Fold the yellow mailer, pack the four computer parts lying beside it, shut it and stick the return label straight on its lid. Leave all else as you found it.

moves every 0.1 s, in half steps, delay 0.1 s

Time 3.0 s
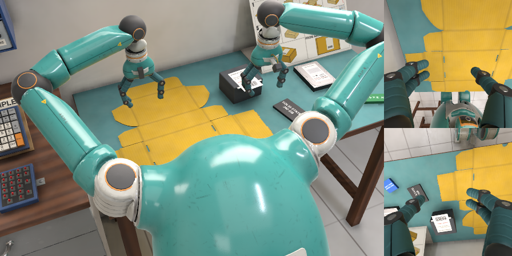C544 R545688486500600501405500470073t500449646i512539641m488539641e617645473 L455695486500600501595500531075t500551646i512459643m488459643e398650438

R502452499501500502500t500509492i500490494m500490494e493494518 L500448500t500491493i500511493m500511493e505492509
R502446499503500500500t500509488i500492498m500492498e493484513 L502444499t500491489i500509497m500509497e505484506
R500454500t500512488e493480511 L502454499500500500500t500488487i500503499m500503499e505480504
R500462500t500510492e493478508 L500464500t500490491i500504500m500504500e504478499
R500464500t500508496i500499500m500499500e493480508 L498464501t500492495e504476499
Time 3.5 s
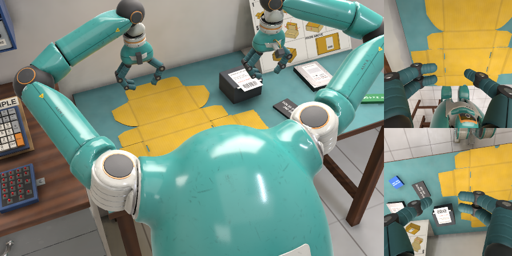C544 R545675486499600502405500470041t500465634i512524631m488524631e615642477 L455682485500600502595500531044t500535634i512475631m488475631e399647440

R500464500t500506498e492482509 L500464500t500494499i500502500m500502500e506476498
R498476501497500500500t500496503e493486508 L501478502t500498501e505480496
R500494503t500503500e495502509 L500496503t500496500e503498500
Re493510508 L498504501499500498500
hold
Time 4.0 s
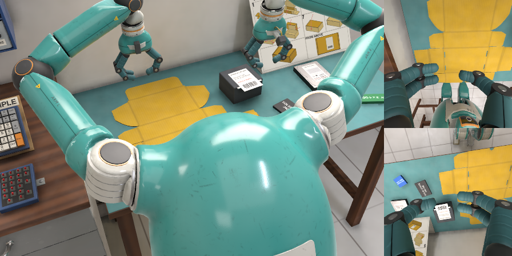C544 R545668486499600501405500470035t500471631i512523630m488523630e613639479 L455675486500600502595500531033t500526630i512477631m488477631e401642439

L500496500
hold
hold
B494498501
B483493503
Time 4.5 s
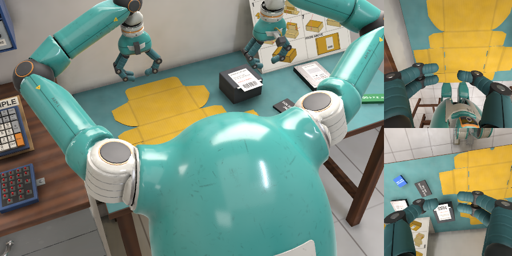C544 R545668486500600501405500470030t500476630i512523630m488523630e613640479 L455676486501600501595499531030t500524629i512477631m488477631e401643440

B470488506
B459484508
R505498494 B450481510
B445478511
B443477511
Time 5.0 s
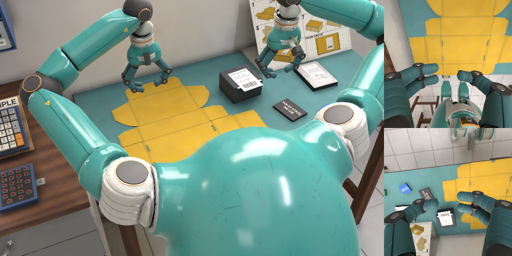C544 R554668472500600501405500468030t500476630i512523630m488523630e622640467 L464676470501600501594499533030t500524629i512477631m488477631e411643422

B444478511
B449480510
B457483509
B467487507
B478491505
